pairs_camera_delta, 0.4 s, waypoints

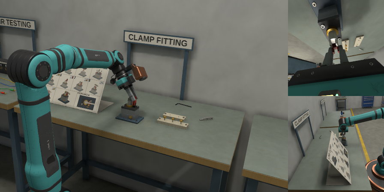R -50 11 1450, 48 88 6, 42 -28 86, 19. Camera 1482, 5 -94 -34

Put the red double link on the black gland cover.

position x=-1 y=+8 z=+3 grip=-19
